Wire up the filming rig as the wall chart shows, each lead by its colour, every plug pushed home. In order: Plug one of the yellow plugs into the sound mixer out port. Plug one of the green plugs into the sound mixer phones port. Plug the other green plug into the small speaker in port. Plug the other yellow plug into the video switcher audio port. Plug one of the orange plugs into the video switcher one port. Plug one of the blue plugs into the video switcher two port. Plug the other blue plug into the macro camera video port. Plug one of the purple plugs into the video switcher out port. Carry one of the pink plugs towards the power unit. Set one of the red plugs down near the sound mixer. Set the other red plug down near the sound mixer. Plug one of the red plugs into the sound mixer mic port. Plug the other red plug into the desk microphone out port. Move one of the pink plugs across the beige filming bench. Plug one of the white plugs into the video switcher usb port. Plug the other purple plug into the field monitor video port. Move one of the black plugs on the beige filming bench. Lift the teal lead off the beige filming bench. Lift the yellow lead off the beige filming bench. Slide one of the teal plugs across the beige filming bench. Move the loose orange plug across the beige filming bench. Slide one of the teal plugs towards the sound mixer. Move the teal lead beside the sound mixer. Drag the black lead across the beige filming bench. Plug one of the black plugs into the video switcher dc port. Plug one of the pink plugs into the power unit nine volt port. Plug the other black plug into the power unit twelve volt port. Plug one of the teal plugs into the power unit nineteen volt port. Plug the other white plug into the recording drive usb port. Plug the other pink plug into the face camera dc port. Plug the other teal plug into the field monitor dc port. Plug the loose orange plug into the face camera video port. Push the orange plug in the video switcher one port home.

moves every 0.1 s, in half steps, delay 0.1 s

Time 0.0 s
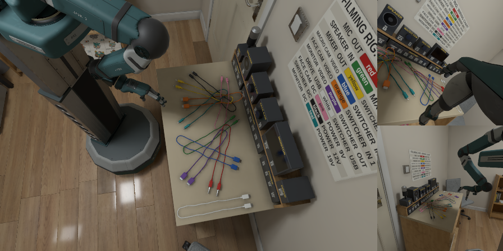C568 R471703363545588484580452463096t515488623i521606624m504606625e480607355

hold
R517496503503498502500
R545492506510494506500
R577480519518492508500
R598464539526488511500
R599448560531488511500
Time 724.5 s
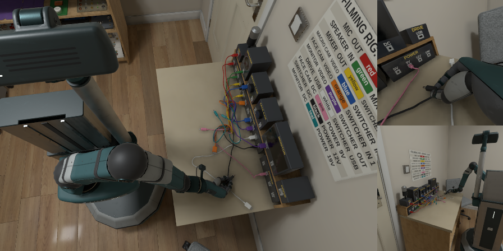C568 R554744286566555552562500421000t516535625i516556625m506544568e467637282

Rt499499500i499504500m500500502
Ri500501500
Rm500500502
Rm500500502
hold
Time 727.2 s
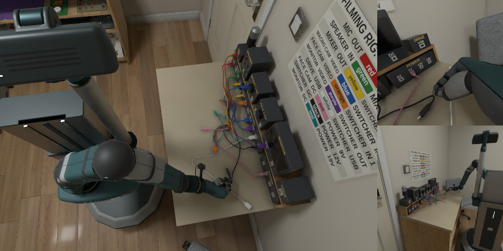C568 R552735285566555551561500421000t514542624i518551626m506544566e460630282

R501464505488494505500t500496499i499504500m500500502
R504434509476486509500t500490500i499511501m500500506
R504410516459474515500t501487501i499514501m500500506
R505412524444462521500i498510500m500500506
R506440529435454524500t501495501m500500505
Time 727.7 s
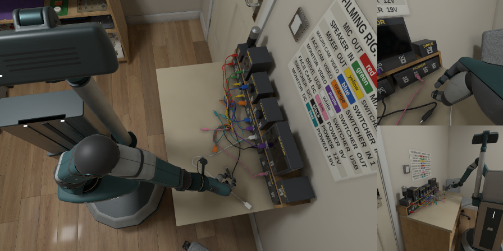C568 R553724286557567547569491428005t514533624i517561626m506544570e449623284

R507472532434448526500t500499500i499501500m500500502
R507488532435444524500t500501500m500500501
R506492534436440523500i499500500
R506498534438438522500m500500501
R506514534441438521500
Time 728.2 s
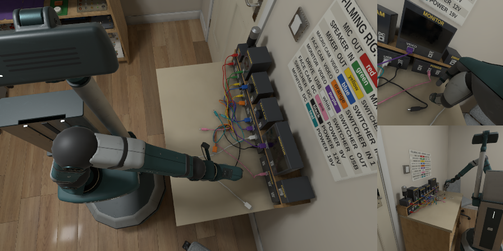C568 R553716293524596517595480478011t515528624i516565626m506543574e442619286

R501542533447436520500
R499562530453444517500
R501562522468458511500t500501500
R501548514480474507500
R499526506492488502500
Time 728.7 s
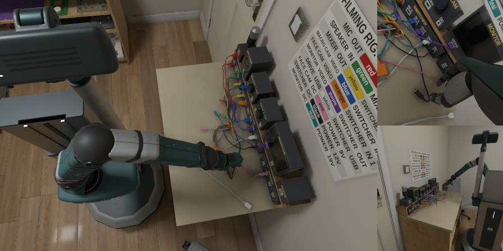C568 R553727298509598481594498533011t515529624i515565626m507543574e451624290

hold
R499500502
hold
R501506498
R502524492
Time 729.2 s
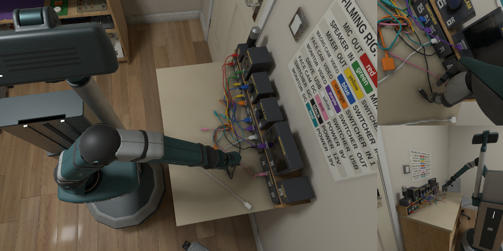C568 R553730299509597478592500538010t515530624i515565626m507543574e453625290

R503540488500502500500
R504550486
R503550488500502500500
R503540490500502500500
R503526495
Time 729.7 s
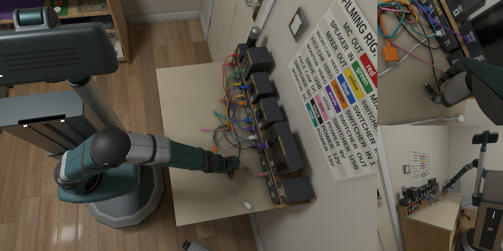C568 R554740296509597477593500537010t515530624i515565626m507543574e459629290

R499512497
Ri500499500
hold
R500502500i500498499
Rt500504500i501492499
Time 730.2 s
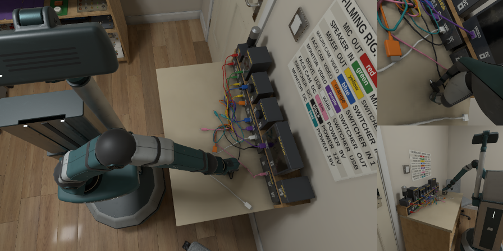C568 R554744296509597477593500536010t515530624i515566626m507543574e460631290

Ri501493499
Rt500504500i501495500
Rt500504500i501495500
hold
Rt500504500i501494500
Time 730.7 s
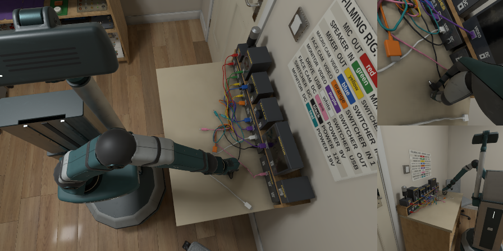C568 R554744296509597477593500536003t515534624i516560626m507543574e461631290

Rt501505498i501493497m500500499
Rt501513495i502486494m500500497
Rt502520492i504479490
Ri503481492m500500497
Rm500500497
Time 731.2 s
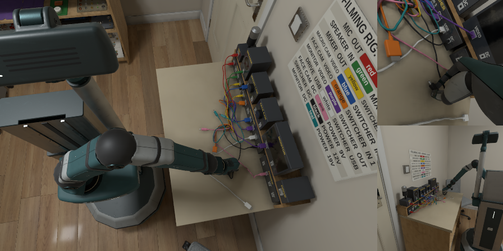C568 R554744296509597477593500536000t515536624i516557625m507544572e461631290

Rm500500497
Rm500500497
hold
R500494500m500500497
R500476500
R499460502t502514495i503485494m500500497
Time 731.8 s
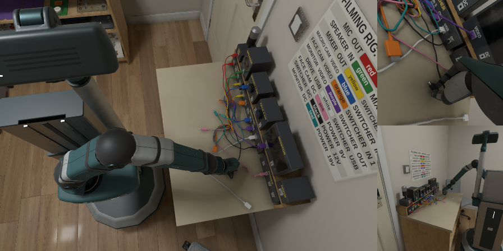C568 R554743296509597477593500536000t515537624i516557625m507544567e460630290

R499456502t502507498i502491497m500500497
R499464502i501492497
R499480502m500501498
hold
R500500500
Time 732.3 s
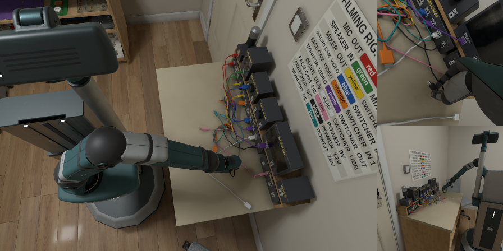C568 R554735296509597477593500537000t515536624i516557625m507545563e456627290

hold
hold
R484508507512514503500
R469518514525530505500
R457528519531538507500
R457534519533540508500
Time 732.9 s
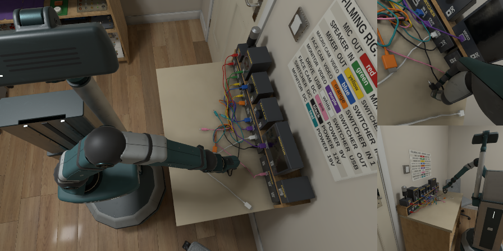C568 R551737298505599485596499527000t515536624i516557625m507545563e455626290

R472532512530540504500
R492522502530538501500
R499514497532544498500
R499508495538550494500
R499504495542552492500
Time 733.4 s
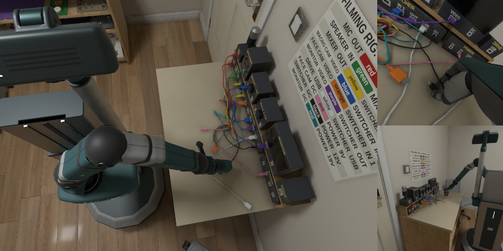C568 R545743301502599513600499490000t515536624i516557625m507545563e456627290

R498504496543552486500t501510497i502490497
R498506496544550480500t501512496i502487495
R495506497546546476500t501514495i502485494
R495508497547540472500t502516494i503483493
R496508500545536466500t502518493i503482492
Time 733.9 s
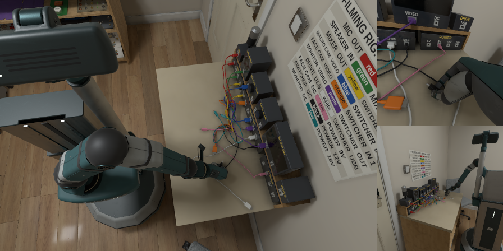C568 R545744301528585544585500447000t515536624i516556625m507545563e456627289

R497502498541528466500t502519493i503481492
R499494497534520469500
R501472494522512478500
R505454491512508488500
R507444488506504494500t502516494i503484493
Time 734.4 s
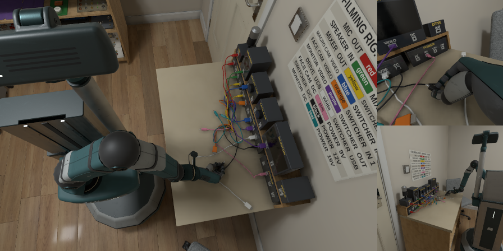C568 R546741301558557558570500429000t515536624i516556625m507545563e462632289

R504452489502504497500t501510497i502490497
R502470492501502498500t501508498i501492498
hold
Rt501508498i501491497
hold
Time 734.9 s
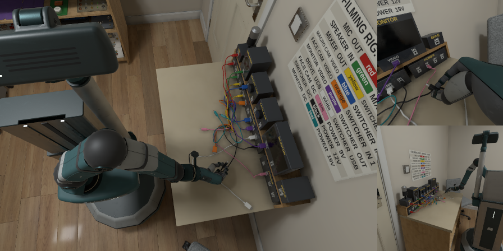C568 R547731299561554558568500427000t515536624i516557626m507545563e455627288

hold
hold
hold
R518500490504504509500t501509497i502490497
R536502477508508521500t501510496i502490496
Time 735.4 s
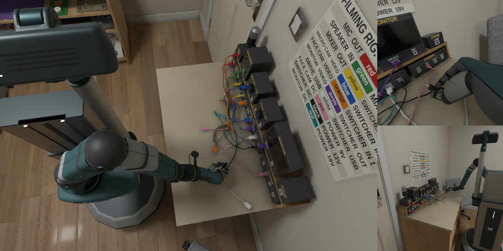C568 R547731299561554558568500427000t515536624i516557625m507545563e456627288

R547502472510512527500t501511496i502488495
R546502469510512527500t502514495i502486494
R547502467509512528500t502516494i502484493
R547502467509514528500t502519493i503482492
R544502468510514527500t503521492i504480491
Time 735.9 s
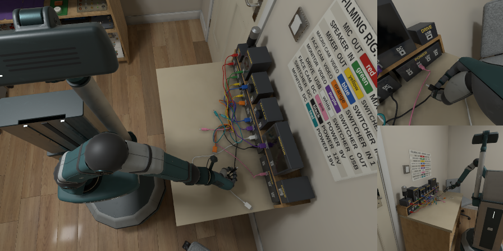C568 R558733293554562557559520422000t515536624i516556625m507545563e457627285

R538502471507512523500t503523491i504478490
R524500479504506514500
R508500491501502505500
Rt503520492i503480491
R499498497t502512496i500487495
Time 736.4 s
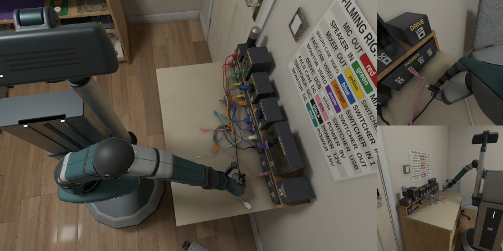C568 R566733288548567557548534419000t515537624i518556625m507545563e460630284

Rt502509497i501490497
hold
R498500499
Ri502489496
hold
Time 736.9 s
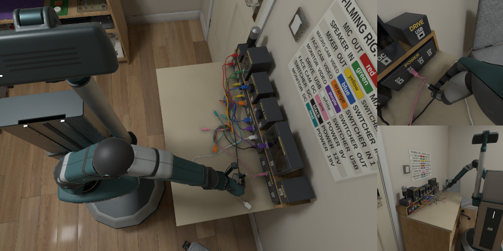C568 R566733288548567557548534419000t515536624i516557626m507545563e460630284

R501500498503506502500
R502504497517518507500
R504506493527532513500
R505506491534542517500
R505508491537548519500t502512496i502488495
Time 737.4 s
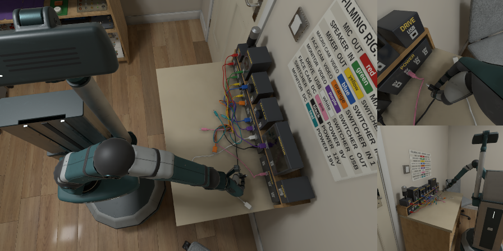C568 R566734287552563558537545418000t515536624i516556625m507545563e461631284

R505508491536550521500t502515495i502485494
R505508491534552522500t502517494i503483493
R505506491532554521500t503520493i504481492
R508504491529554522500t503522491i504478490
R510506487526554520500t503522491i501477489
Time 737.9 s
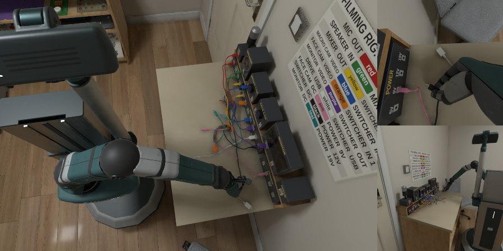C568 R568736285566557549490572431000t515537624i520556625m507545563e463633284

R511506485520548517500t505521491i496478488
R512506484516538512500t509521492i501477489
R513504482511530509500
R513504482509526508500
R512504484508526507500t507518493i502483493
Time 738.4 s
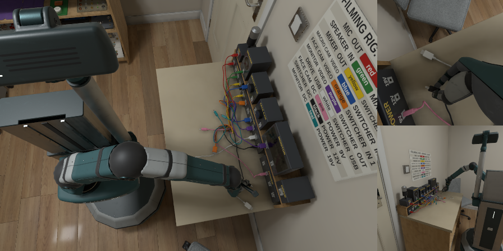C568 R571737281574559532457578455000t513536624i517556625m507545563e468638283

R514504485508526507500t505511496i501490496
R514504485508526507500t503510497i501491497
R512504484506524506500
R508504486504520505500t501510497
R505500491i502490496
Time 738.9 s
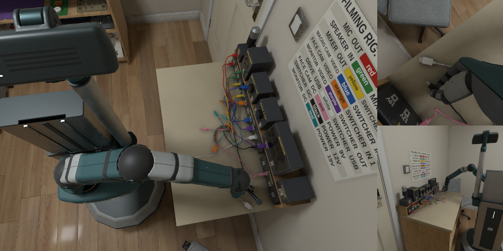C568 R575739276576562519443578473000t517536624i516557625m507545563e472643282

R502500497500504500500
hold
R500500500500500500500
hold
hold
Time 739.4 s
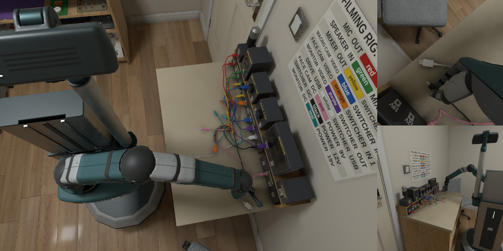C568 R576739275576563516441577476000t517536624i516557625m507545563e473644282

Rt500510496i502489496
hold
R501500494
R505500487500502500500
R507500483
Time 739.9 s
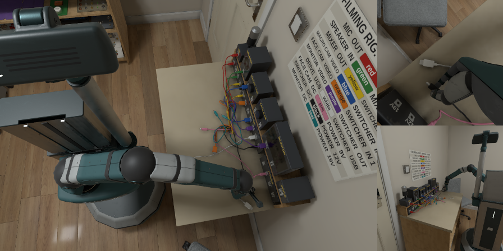C568 R576739274576563516441577476000t516536624i517557625m507545563e473644282

R507500483500502500500
R506500485500502500500
R506500485500504500500t501512496i501487495
R507500483t501515495i502484494
R506500482500502500500t502517494i503482492
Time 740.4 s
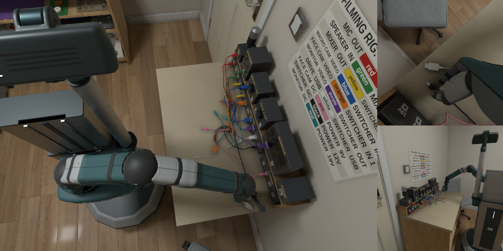C568 R578739271577563514441577478000t516536623i516557625m507545563e474646280

R506500485t503520493i504479491
R506500485500502500500t503522491i504477489
Rt504525490i505475488
hold
Rt503522492i503478490
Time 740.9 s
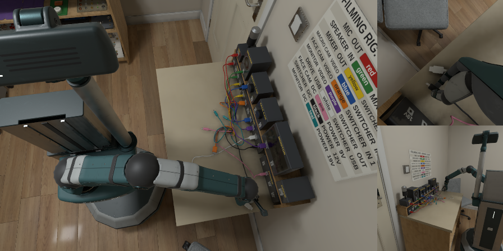C568 R579739268577563513440577479000t515537624i517556625m507545563e475647279

Rt502518493i503481492
Rt502515494i503483493
Rt502512496i502485495
Rt502511496i502487495
hold
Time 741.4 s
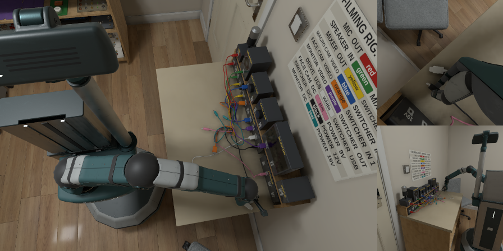C568 R579739268577563513440577479000t515536624i516557625m507545563e475647279

Rt502510497i502488496
Rt502511497
hold
R498500499498494496500
R495500501491476495500
